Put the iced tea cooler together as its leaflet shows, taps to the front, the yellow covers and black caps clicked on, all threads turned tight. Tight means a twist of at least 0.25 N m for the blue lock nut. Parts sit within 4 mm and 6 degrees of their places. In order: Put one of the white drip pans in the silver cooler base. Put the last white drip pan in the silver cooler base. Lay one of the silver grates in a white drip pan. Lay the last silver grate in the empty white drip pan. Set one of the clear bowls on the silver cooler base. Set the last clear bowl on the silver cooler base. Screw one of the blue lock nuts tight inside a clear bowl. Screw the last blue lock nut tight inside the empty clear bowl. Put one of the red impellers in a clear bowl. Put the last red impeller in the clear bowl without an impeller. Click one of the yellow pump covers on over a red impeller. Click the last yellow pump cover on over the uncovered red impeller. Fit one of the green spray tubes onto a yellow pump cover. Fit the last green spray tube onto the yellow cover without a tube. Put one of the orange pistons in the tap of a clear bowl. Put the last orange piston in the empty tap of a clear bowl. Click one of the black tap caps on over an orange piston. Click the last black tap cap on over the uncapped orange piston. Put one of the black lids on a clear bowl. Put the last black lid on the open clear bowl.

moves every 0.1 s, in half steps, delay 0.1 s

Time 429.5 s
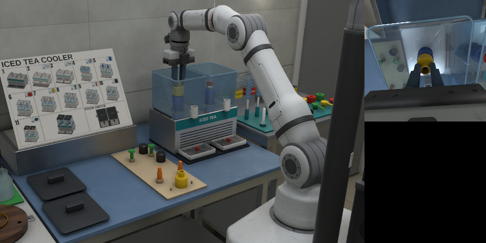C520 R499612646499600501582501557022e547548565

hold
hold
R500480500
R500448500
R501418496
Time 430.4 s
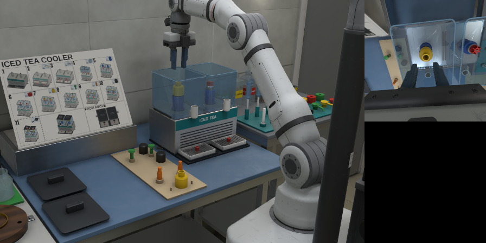C520 R499594644499600501582501557034e547547564

R505498388
R505522372
R507540370
R505554374498500498500
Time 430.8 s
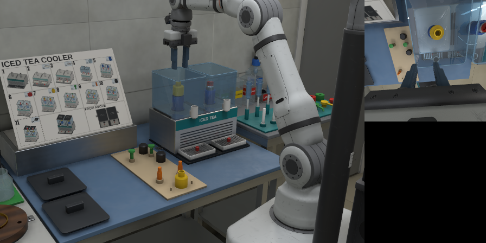C520 R500592624499600501582500557034e554533546

R506564376
R504570378
R505576382
R505582386
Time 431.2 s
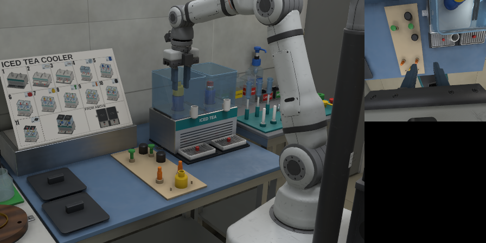C520 R501604599500600501582500557034e561525529

R504586392
R505592396
R504598402
R503604413498498500500
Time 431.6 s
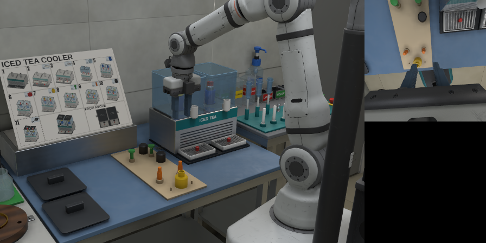C520 R502622577500600500582500557034e565522520

R503608425
R502602445
R501584467
R500554486
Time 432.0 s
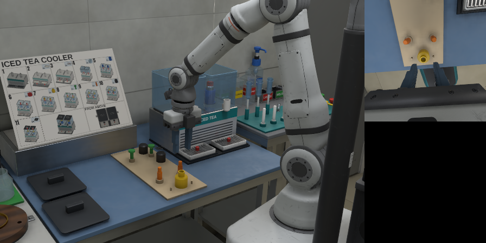C520 R503643561500600500582500558034e560523520

R499524494
R500504498
hold
hold
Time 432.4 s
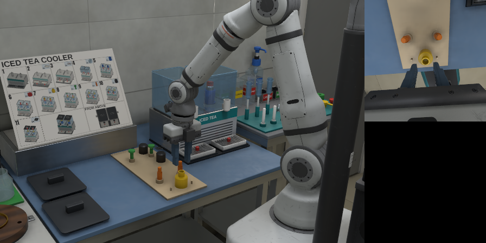C520 R503650559500600500582500558034e557524522

R500518502
R500534502
R500544500
R500538500
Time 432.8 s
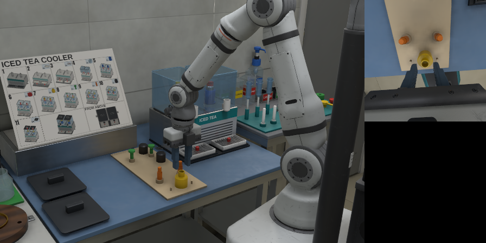C520 R503654560500600500582500558034e554525524

R502532500
R500526500
R500516500
hold
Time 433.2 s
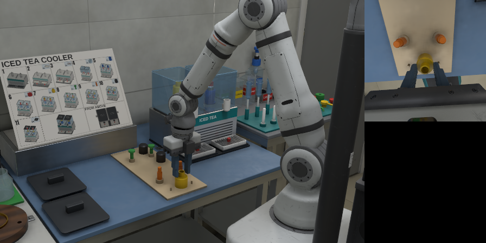C520 R503660560500600500582500558034e550527527

hold
hold
R500498500500500500466
hold
hold
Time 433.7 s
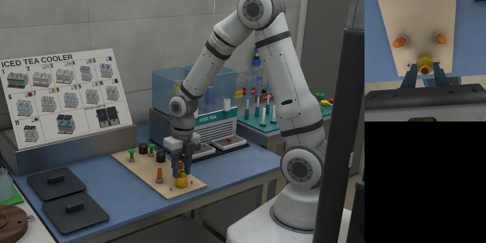C520 R503661560500600500582500558033e550527527

hold
hold
R500500500
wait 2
R500478500
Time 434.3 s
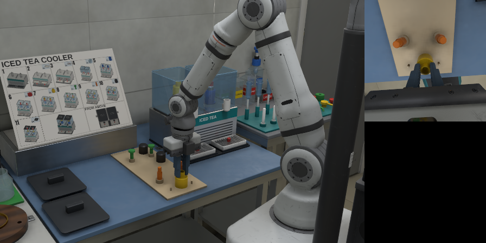C520 R503661560500600500582500558020e550527527

R500452500
R500416500
R502392500
R502374502
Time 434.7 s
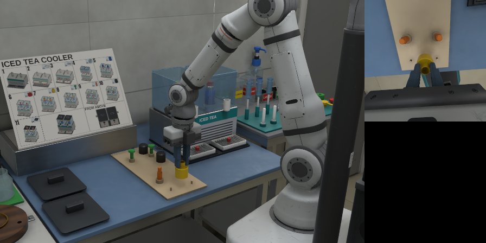C520 R503649560500600500582500558020e555525523

R507372507
R516378528
R528388552
R540400577
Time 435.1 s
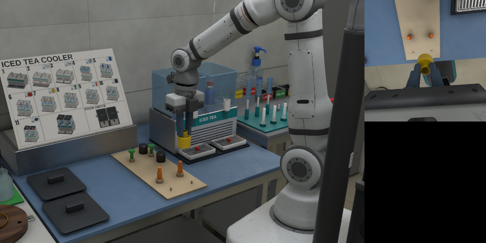C520 R505624563499600500582501558020e569520514

R544410590
R547420600
R546428606502502498500
R545434613
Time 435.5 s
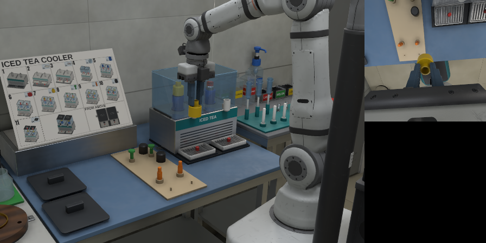C520 R514606581499600499582501558020e573520514

R542440617
R540444621
R537450624
R533454624
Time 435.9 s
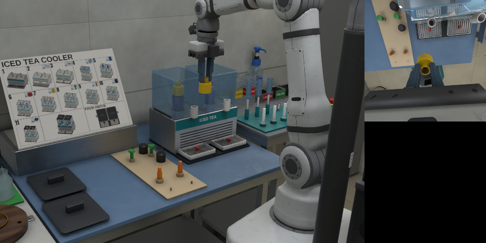C520 R522594605500600499582501557020e570522524

R529460627
R526464630
R522470632
R518480635
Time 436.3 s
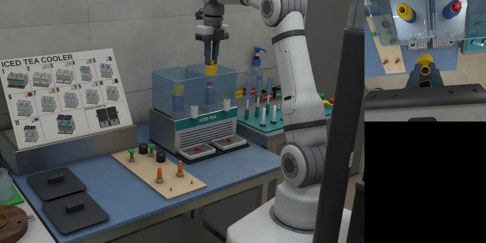C520 R527586630500600499582501557020e566528542

R514490633
R508506622
R502516607
R501532587
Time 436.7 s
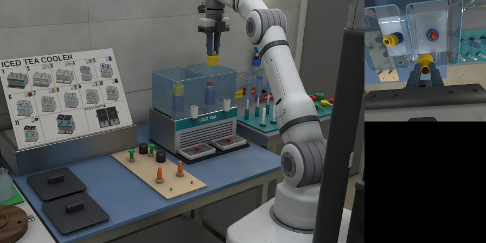C520 R530585656500600499582501557020e561544567

R498552565
R498566543
R499568520
R499556506502500502500
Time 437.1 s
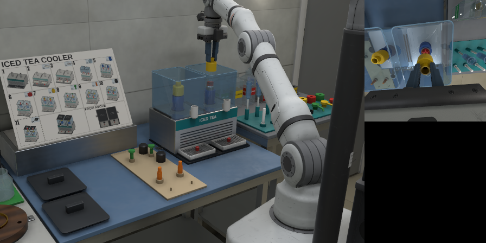C520 R530595668500600500582500557020e558562582

R500530498
hold
R500500500
hold
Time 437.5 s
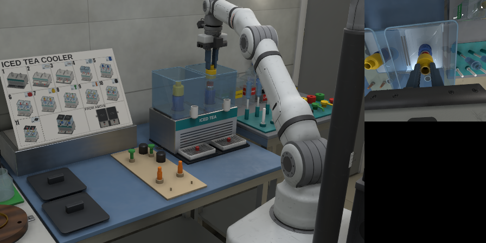C520 R530601668499600501582500557020e559558580

hold
hold
R500512500
R498526502
R498534502502500498500
